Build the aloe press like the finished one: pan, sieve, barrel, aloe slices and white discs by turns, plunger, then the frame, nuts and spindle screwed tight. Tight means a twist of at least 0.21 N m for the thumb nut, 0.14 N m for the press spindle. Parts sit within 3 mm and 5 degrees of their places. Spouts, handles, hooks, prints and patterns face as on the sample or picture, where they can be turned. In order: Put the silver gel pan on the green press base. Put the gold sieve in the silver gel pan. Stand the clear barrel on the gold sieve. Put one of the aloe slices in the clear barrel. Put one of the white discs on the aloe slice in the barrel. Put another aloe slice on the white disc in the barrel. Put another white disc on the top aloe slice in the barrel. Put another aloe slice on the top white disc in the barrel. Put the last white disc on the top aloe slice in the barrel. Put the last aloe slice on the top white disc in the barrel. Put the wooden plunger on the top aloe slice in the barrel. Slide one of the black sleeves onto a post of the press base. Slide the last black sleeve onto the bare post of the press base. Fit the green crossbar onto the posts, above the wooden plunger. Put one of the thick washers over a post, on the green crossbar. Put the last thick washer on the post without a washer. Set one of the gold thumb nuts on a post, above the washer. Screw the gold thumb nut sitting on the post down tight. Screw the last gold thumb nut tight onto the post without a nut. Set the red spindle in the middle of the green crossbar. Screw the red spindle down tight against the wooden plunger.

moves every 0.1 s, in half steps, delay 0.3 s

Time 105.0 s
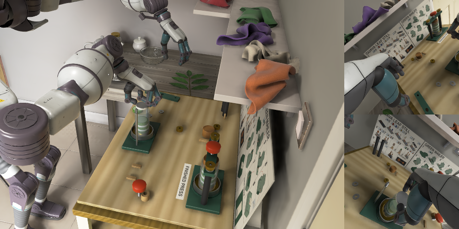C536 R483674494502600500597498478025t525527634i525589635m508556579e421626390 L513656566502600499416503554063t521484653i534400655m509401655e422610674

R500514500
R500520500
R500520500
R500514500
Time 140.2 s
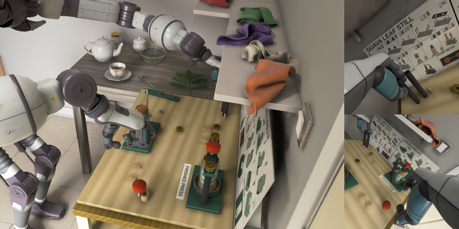C536 R479657415502600501599497512029t524524634i525592635m508554593e354609351 L574681546528596496405528512015t522463653i534427655m509428655e454635637

L500498500i499504499
L496486501
L492472502t501492498
L487466505m499504499
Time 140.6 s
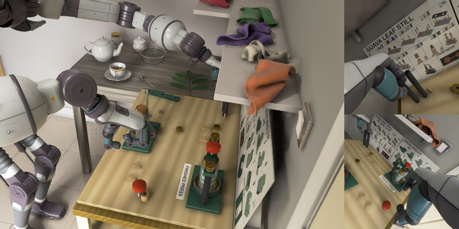C536 R479657415502600501599498512029t524524634i525592635m508554593e354609351 L574681547528596496405528512013t522460653i534427655m509428654e454635637

L480466504t501491498
L465460498t501490497i499505498m500505498
L446450486t501489497i499506498m500505498e491478523
L431442477e492476520
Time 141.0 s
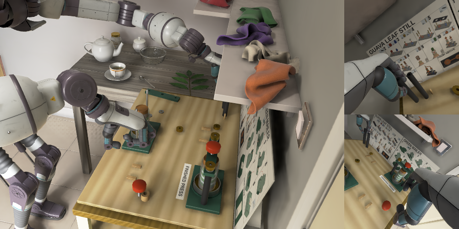C536 R479657415502600501599498512029t524524634i525592635m508554593e354609351 L572676547528596496405528512013t522460653i533427655m509428654e454633639

L424438470e493480516
L420440465500498502500t502489497e499482506
L420442463500496502500e503482503
L419444461e507482496
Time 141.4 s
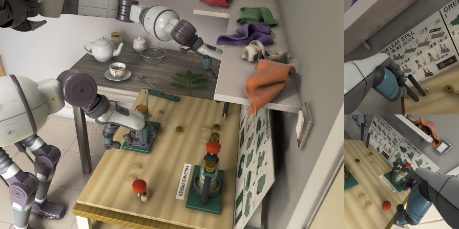C536 R479657415502600501599498512029t524524634i525592635m508554593e354609351 L561666545528596496405529512012t521460653i533427654m509429654e452629644

L419446461500498502500e509484494
L417448459500496502500e513486487
L415450458e518488480
L415454458502498502500e521488477
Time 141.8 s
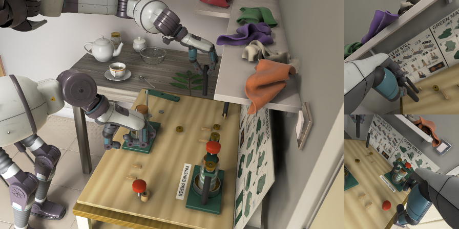C536 R479657415502600501599498512029t524524634i525592635m508554593e354609351 L544653537528596496405529511012t522460653i533427654m509429654e452626645

L413458458502496502500e524488472
L410460457e527488465
L410464455500496502500e530490460
L408470455e532492452
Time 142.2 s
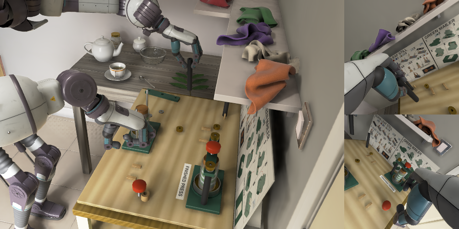C536 R479657415502600501599498512029t524524634i525592635m508554593e355609351 L528644529528596497405529509012t522460653i533427654m509429654e455623642

L408472457500498502500e533492447
L411478461500496502500e534494443
L418484463e533478445
L438490471e526458461
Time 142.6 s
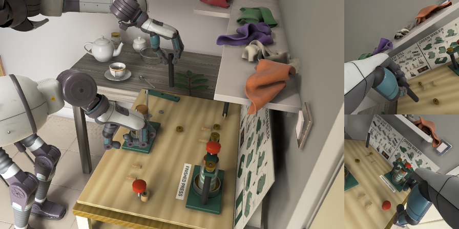C536 R479657415502600501599498512029t524524634i525592635m508554593e355609351 L506635519528596498404529506012t522460653i533427654m509429654e460621634

L459492481e518454478
L479496490e509472486
L493498497e503488493
hold
